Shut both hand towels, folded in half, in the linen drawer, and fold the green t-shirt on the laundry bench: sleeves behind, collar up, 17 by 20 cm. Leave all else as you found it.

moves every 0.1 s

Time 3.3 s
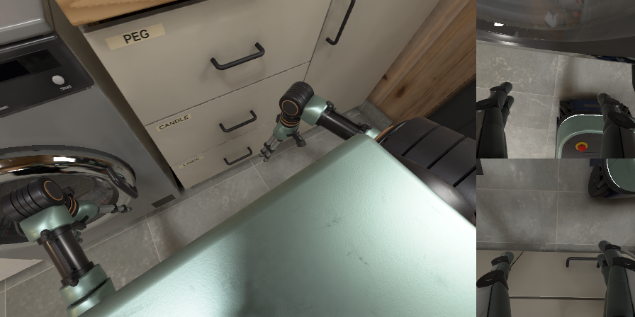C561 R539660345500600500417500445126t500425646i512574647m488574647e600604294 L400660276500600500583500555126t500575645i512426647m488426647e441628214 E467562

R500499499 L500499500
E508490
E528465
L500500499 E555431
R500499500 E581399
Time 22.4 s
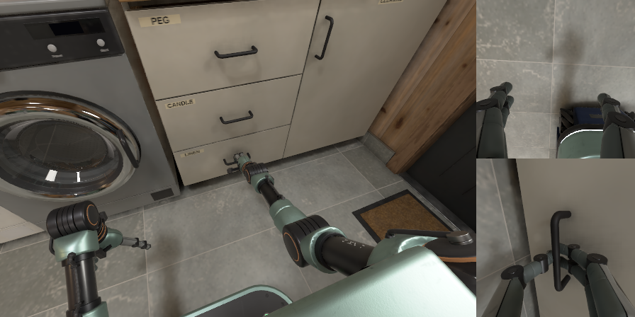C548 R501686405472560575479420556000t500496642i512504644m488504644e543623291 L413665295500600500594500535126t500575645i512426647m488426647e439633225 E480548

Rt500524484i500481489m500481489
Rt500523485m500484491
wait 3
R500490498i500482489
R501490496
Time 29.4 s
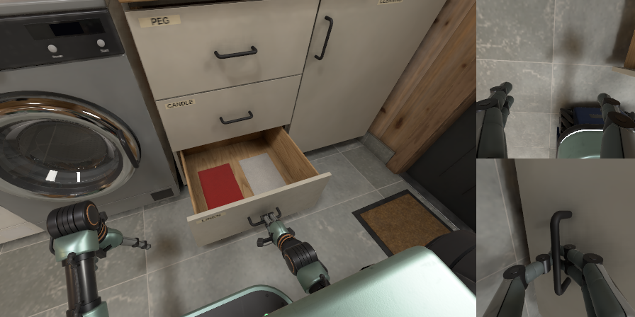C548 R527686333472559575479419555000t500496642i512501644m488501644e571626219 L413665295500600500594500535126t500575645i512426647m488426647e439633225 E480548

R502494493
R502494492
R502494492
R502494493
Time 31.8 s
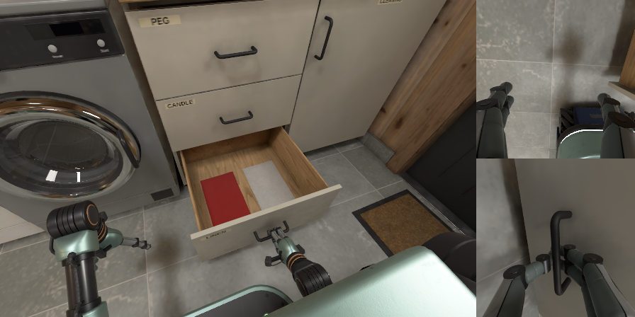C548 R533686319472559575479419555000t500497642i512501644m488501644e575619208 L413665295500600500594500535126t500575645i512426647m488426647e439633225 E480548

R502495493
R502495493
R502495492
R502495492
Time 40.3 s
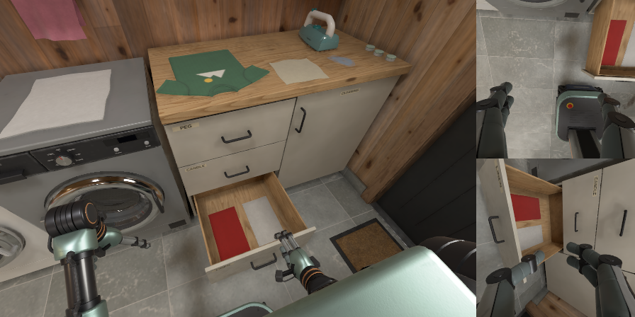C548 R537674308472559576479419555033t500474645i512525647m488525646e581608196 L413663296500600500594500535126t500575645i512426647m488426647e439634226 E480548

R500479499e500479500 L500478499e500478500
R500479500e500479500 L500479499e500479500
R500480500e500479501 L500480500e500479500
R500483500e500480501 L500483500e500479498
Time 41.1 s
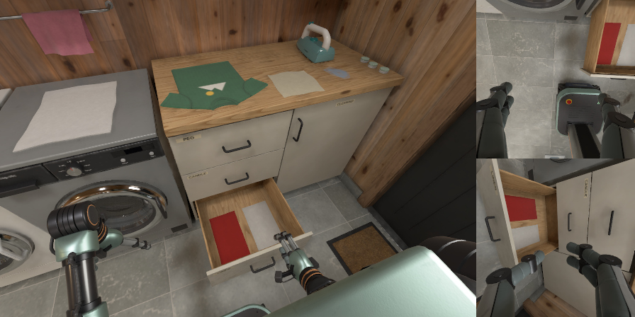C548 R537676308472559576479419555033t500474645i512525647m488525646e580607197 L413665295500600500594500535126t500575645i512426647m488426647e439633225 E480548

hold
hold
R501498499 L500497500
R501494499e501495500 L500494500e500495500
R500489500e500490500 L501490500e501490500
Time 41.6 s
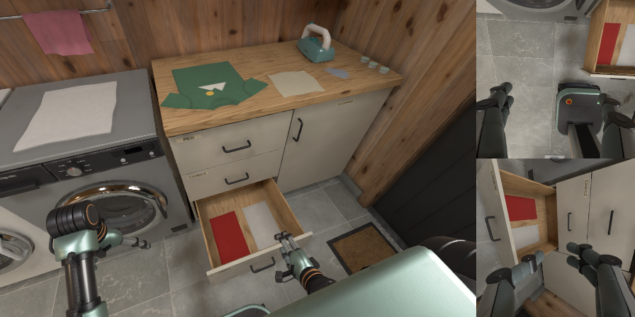C548 R537675308472559576479419555033t500474645i512525647m488525646e581607196 L413665295500600500594500535126t500575645i512426647m488426647e439633226 E480548

R500484500e499485500 L501485499e501484500
R500480500e500481500 L500480499e500481500
R500476499e501478499 L500475499e499479501
R500472499e501476499 L500471500e499478502
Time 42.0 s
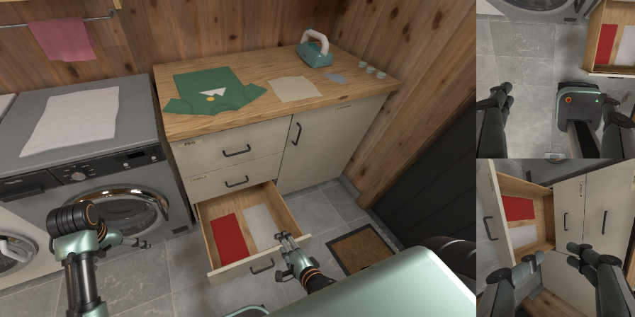C548 R537675308472559576479419555033t500474645i512525647m488525646e581607196 L413664295500600500594500535126t500575645i512426647m488426647e439633226 E480548

R500473499e501476499 L500472500e500477501
R500476500e500477500 L500476500e500477501
R500478500e500479500 L500479499e500478500
R500477500e500478500 L500478499e500478500
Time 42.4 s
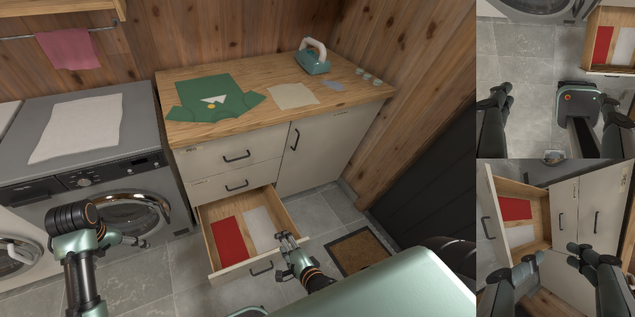C548 R537674308472559576479419555033t500474645i512525647m488525646e581607196 L413664296500600500594500535126t500575645i512426647m488426647e439633226 E480548

R500477499e500478500 L500477499e500478500
R500477499e500478500 L500476500e500478500
R500478499e500478500 L500478500e500478500
R500477500e500478500 L500477500e500478500
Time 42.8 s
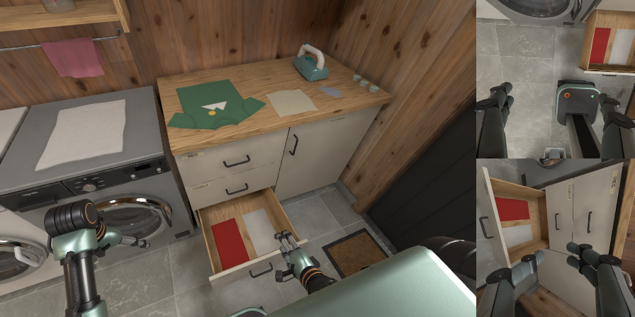C548 R537674308472559576479419555033t500474645i512525647m488525646e581607196 L413664296500600500594500535126t500575645i512426647m488426647e439633226 E480548

R500478500e500479501 L501478499e500478500
R500477500e501478500 L500477499e500478500
R501477499e501477500 L500476499e500478500
R501477499e501477500 L500476499e500477500
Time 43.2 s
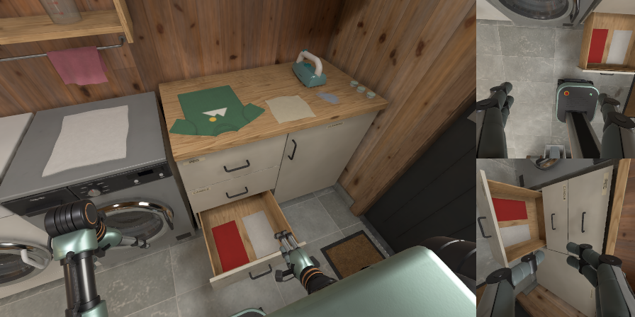C548 R537674308472559576479419555033t500474645i512525647m488525646e581605196 L413664295500600500594500535126t500575645i512426647m488426647e439632226 E480548

R500477499e500477500 L501477500e500477500
R500478500e499479500 L501478500e500478500
R500477500e500479500 L500477499e500479500
R500478499e500478500 L500477499e500478500
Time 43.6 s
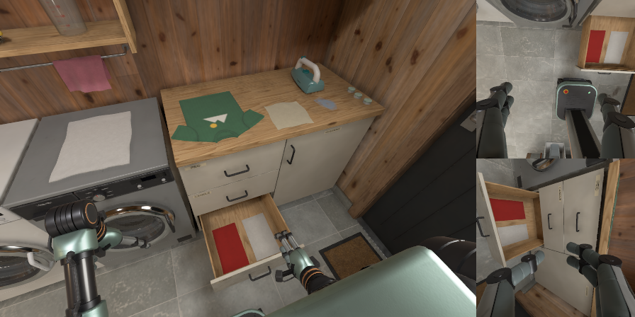C548 R537674308472559576479419555033t500474645i512525647m488525646e581606196 L413664296500600500594500535126t500575645i512426647m488426647e439632226 E480548

R500477499e500478500 L500477499e500478500
R500477499e500478500 L500477500e500478500
R500477500e500478500 L500478500e500478500
R500480499e500479501 L500480499e500478499
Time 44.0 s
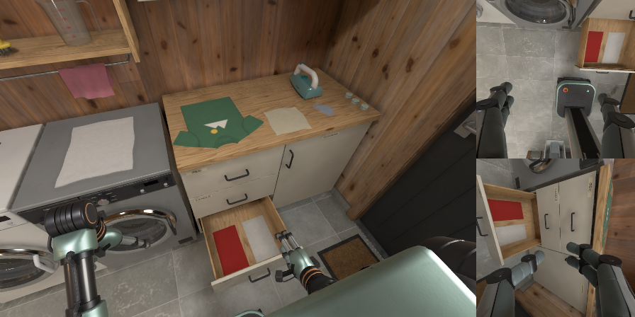C548 R537674308472559576479419555033t500474645i512525647m488525646e581607196 L413664296500600500594500535126t500575645i512426647m488426647e439633226 E480548

R500484499e499481502 L500484499e501479498
R500490499e499488501 L500490499e501486498
hold
hold
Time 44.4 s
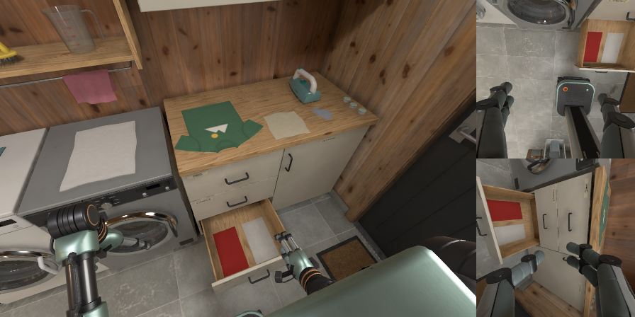C548 R537676308472559576479419555033t500474645i512525647m488525646e580607197 L413665295500600500594500535126t500575645i512426647m488426647e439633225 E480548

hold
hold
R499496503498500499500t500496500i500504499m500504500 L500497500500504501500t500497500i500504500m500504500
R498494507496500499500t500493500i500507499m500507500 L500496500501509501500t500488500i500512500m500512500
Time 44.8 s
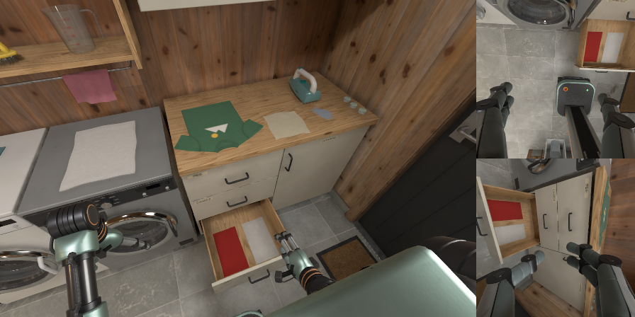C548 R537675308472560575479420556034t500474645i512525647m488525646e580608197 L413665296500600500594501533126t500575646i512427647m488427647e439633226 E480548

R497493510496500498500i500507500 L499496501501511502500t500488500i500512500m500512500
R497493510495500498500 L498496501501512502500t500490500i500511500m500511500
R496492511494500498500 L499495501501514502500t500493500i500511500m500511500
R496491511494500498500 L498495501501515503500t500494500i500511500m500511500
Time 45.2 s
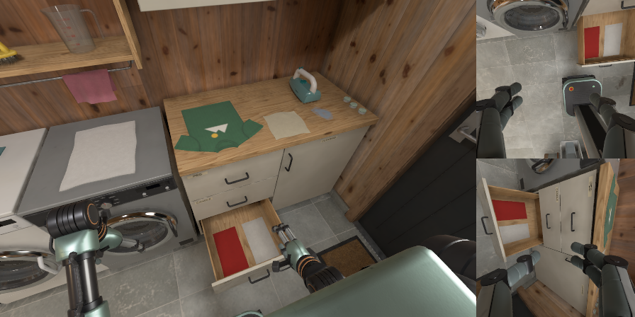C548 R536673312473566570477425562047t500468645i512531647m488531646e580611200 L412664296497600502599503516103t500561646i512441647m488441647e440633226 E480548

R496490512494500498500 L499495501501515503500t500494500i500511500m500511500
R496490513494500498500 L499495501502515503500t500494500i500511500m500511500
R496491514493500497500 L499495501502516503500t500493500i500511500m500511500
R495490514493500497500 L498495501501517503500t500492500i500511500m500511500
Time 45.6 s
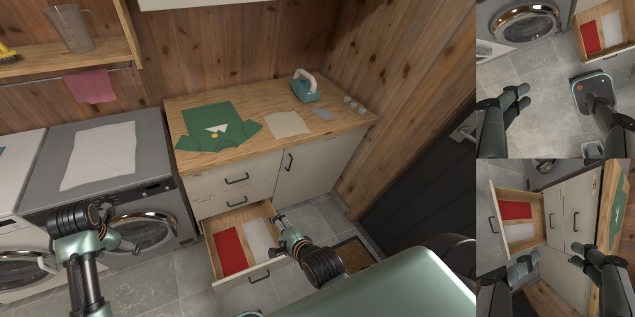C548 R534669318476573564474431568047t500467645i512532647m488532646e579617207 L412662297493600505600507494082t500554646i512455647m488455647e442633225 E480548

R495490514493500497500 L498494501501518503500t500491500i500512500m500512500
R495490514493500497500 L498494501502518503500t500491500i500510500m500510500
R495489515492500497500 L498494501502518503500t500491500i500505500m500505500
R495489515492500498500 L498494501501519503500t500492500i500504500m500504500
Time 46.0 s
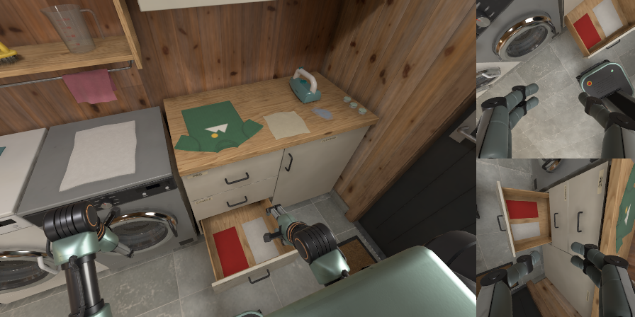C548 R532665324479580556471440575047t500467645i512532647m488532646e575625218 L411660298491599509594512468060t500543646i512466647m488466647e442633225 E480548

R495490515493500498500 L498494501501518503500t500489500
R495490515493500497500 L498494501502518503500t500493499i500508499m500508499
R495489514492501497500 L498494501502518503500t500498500i500501500m500501500
R495489514492501497500 L498494501502518503500t500498500
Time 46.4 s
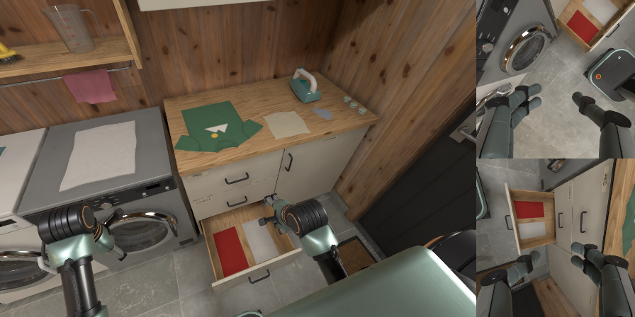C548 R530662329482586549470448580047t500467645i512532647m488532646e570631231 L410658298489599513584516448047t500534646i512470647m488470647e441634223 E480548

R495490514493500497500 L498495500501518503500i500497500m500497500
R496490515493500497500 L499495500501518503500
R496490514493500498500 L499494501501517503500
R496491513493500498500 L498494501502516503500
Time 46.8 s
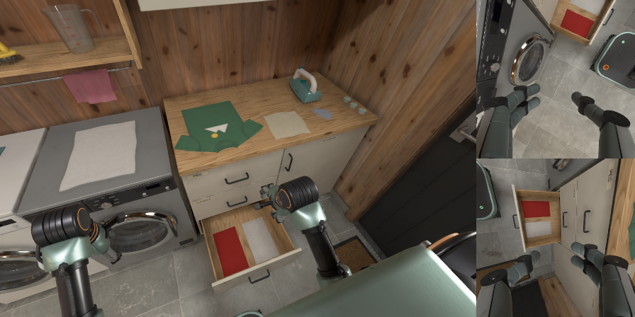C548 R528658336486591538468459586047t500467645i512532647m488532646e565634245 L409656299489598518565520426048t500533646i512468647m488468647e440634222 E480548

R496492512494500498500 L498495501502515502500
R496492511494500498500 L499496500501514502500
R496492510494500498500 L498495500501513502500
R496492511495500498500 L499495500501513502500
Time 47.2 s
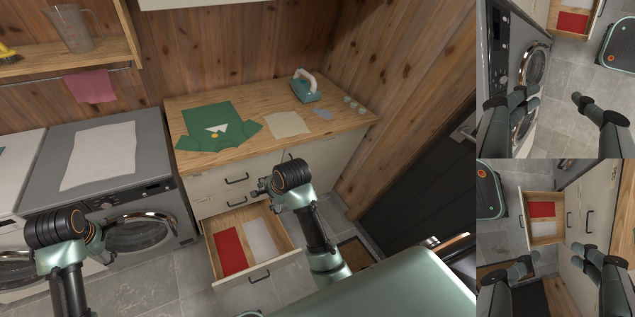C548 R526655341489595530467468589047t500467645i512532647m488532646e560634257 L408654300490597522547524415048t500533646i512468647m488468647e438634221 E480548

R497493510495500498500 L499496500501512502500
R498494508496500498500 L499497500501510502500
R499496504 L499497500501506501500
L500498499
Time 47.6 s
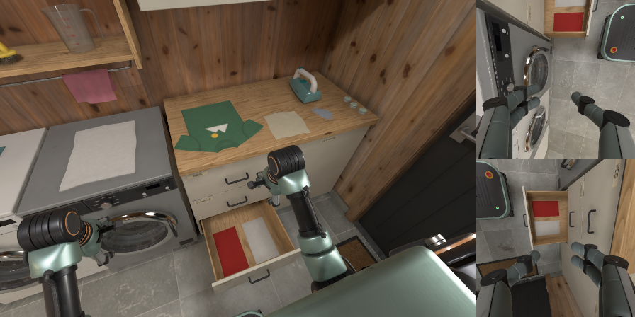C548 R525653344491597524466474590047t500467645i512532647m488532646e557634264 L408653300491597524534526410048t500533646i512468647m488468647e436634219 E480548

R500499499500500500500
L501499499500500500500
R500499499
hold
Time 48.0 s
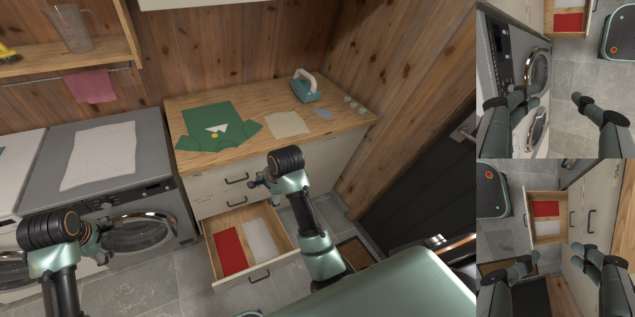C548 R525653344491597524466474591047t500467645i512532647m488532646e556634265 L408653301491597524534526410048t500533646i512468647m488468647e435634220 E480548

hold
L500499498
R501499498
hold
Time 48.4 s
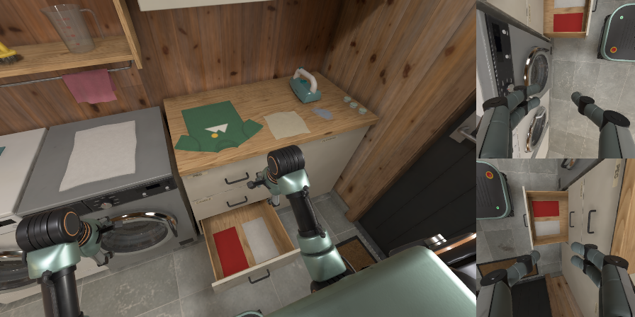C548 R525653344491597524466474591047t500467645i512532647m488532646e557634264 L408653300491597524534526410048t500533646i512468647m488468647e435634219 E480548

L501498499
R500499499
hold
E508500
E531500
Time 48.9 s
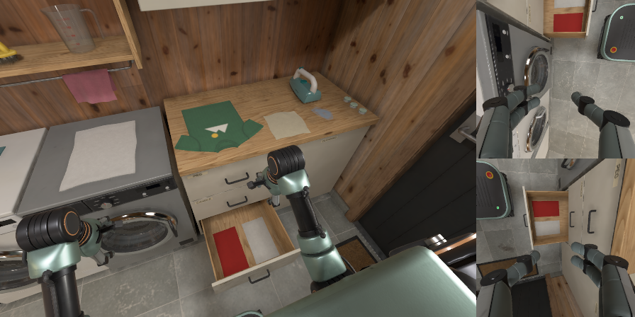C548 R526653344491597524467474591047t500467645i512532647m488532646e557634264 L408653301491597524533526409048t500533646i512468647m488468647e435634220 E480548

E559500
E577500
E571500
E547500
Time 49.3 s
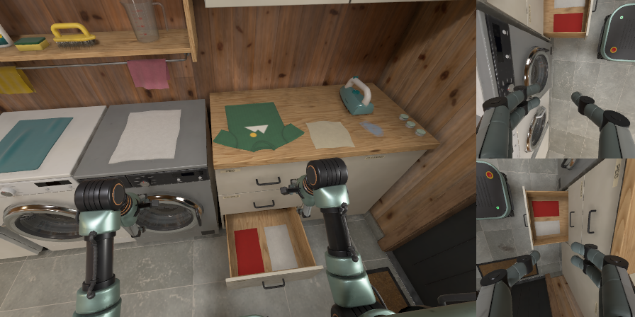C548 R551653336497597526487474596047t500467645i512532647m488532646e564634251 L427653319497597526513526404048t500533646i512468647m488468647e435634235 E493548

hold
hold
hold
hold
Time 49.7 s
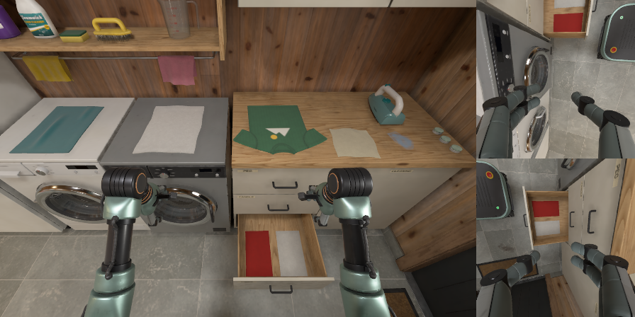C548 R563653329500597526499474597047t500467645i512532647m488532646e566634243 L438653328500597526501526403048t500533646i512468647m488468647e437634242 E500548

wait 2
B500501500
B502507500
B505518500
B508531500
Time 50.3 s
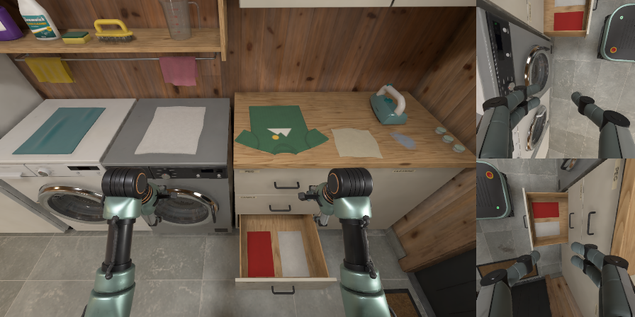C548 R562653329499597526499474597047t500467645i512532647m488532646e565634244 L437652328499597526501526403048t500533646i512468647m488468647e436634243 E500548

B511542501
L493502500 B513550501
B515558501
B516563501
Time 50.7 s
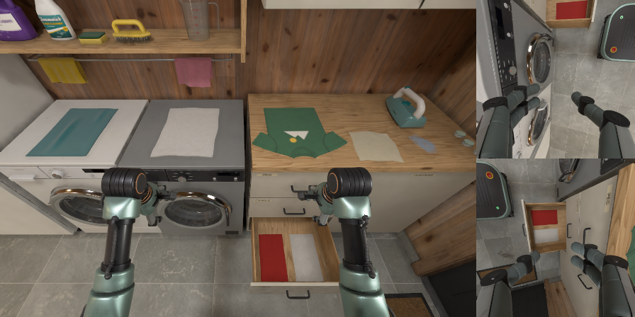C548 R563653329500597526499474597047t500467645i512532647m488532646e565634244 L438653328500597526501526403048t500533646i512468647m488468647e436634242 E500548

B517565501
B517567501
B517566501
B515560502
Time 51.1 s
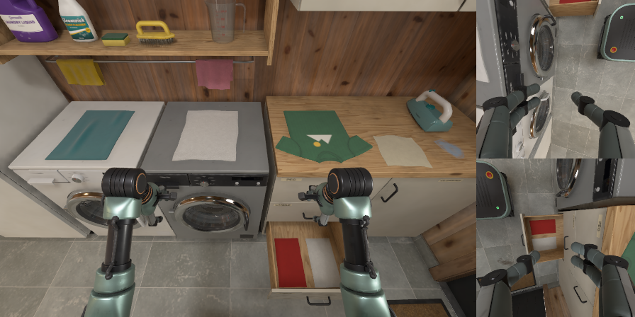C548 R563653329500597526499474597047t500467645i512532647m488532646e570634242 L439653328500597526501526403048t500533646i512468647m488468647e441634241 E500548

B514556502
B512546501
B510538500
B507528500
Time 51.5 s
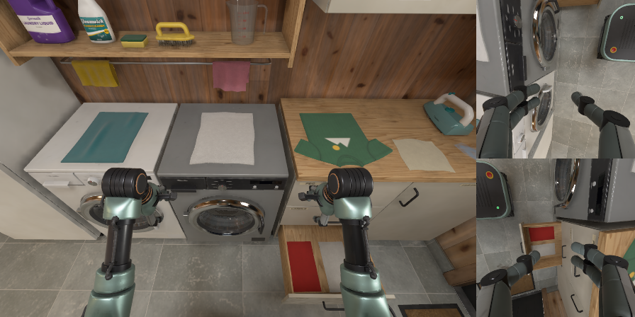C548 R564653329500597526499474597047t500467645i512532647m488532646e569634243 L439653327500597526501526403048t500533646i512468647m488468647e439634242 E500548

B504515500
B504505500
B508501500
B518502500
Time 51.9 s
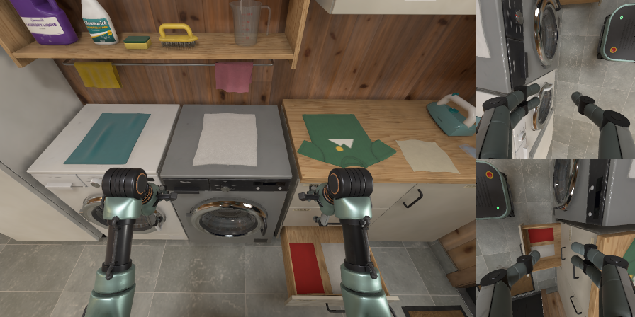C548 R564653329500597526499474597047t500467645i512532647m488532646e567634244 L439653328500597526501526403048t500533646i512468647m488468647e438634243 E500548

B529505500
B538507500
B547508500
B555509500
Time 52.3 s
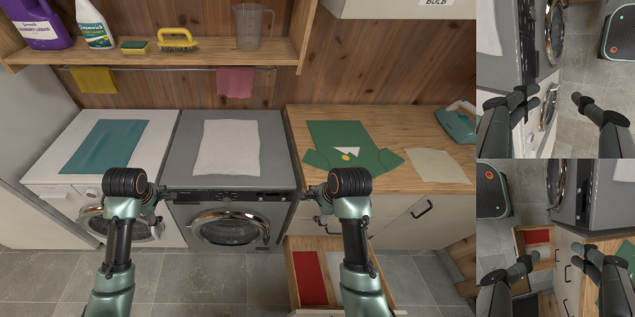C548 R563653329500597526499474597047t500467645i512532647m488532646e567634241 L439653328500597526501526403048t500533646i512468647m488468647e438634240 E500548

B561510500
B563511500
B567511500
B567511500
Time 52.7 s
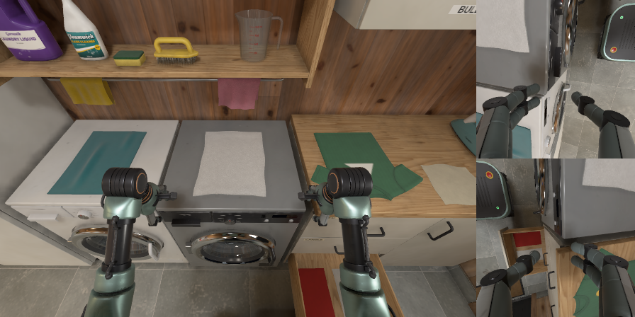C548 R563653329500597526499474597047t500467645i512532647m488532646e566634240 L438653328500597526501526403048t500533646i512468647m488468647e437634239 E500548

B568511500
B566511500
B562510500
B555509500
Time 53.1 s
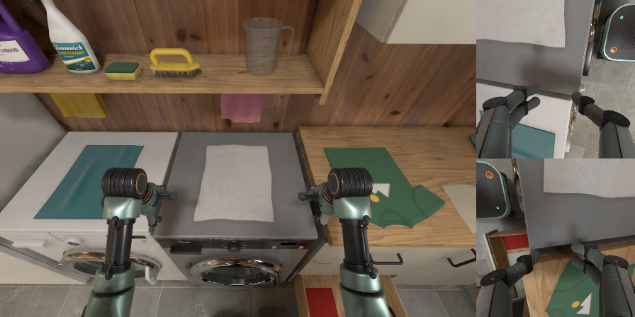C548 R563653328500597526499474597047t500467645i512532647m488532646e567633239 L439653327500597526501526403048t500533646i512468647m488468647e437633238 E500548

B549508500
B540507500
B532505500
B522504500
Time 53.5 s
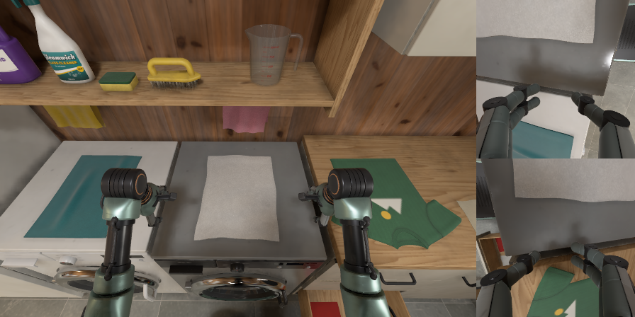C548 R563653328500597526499474597047t500467645i512532647m488532646e567634241 L439653327500597526501526403048t500533646i512468647m488468647e437634240 E500548

B511502500
hold
hold
hold
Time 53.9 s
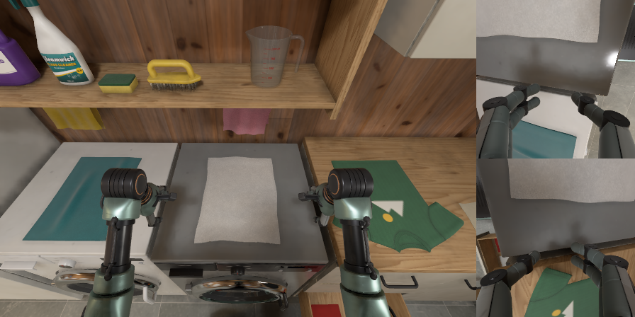C548 R563653329500597526499474597047t500467645i512532647m488532646e566634243 L438653327500597526501526403048t500533646i512468647m488468647e437634242 E500548

hold
hold
hold
hold
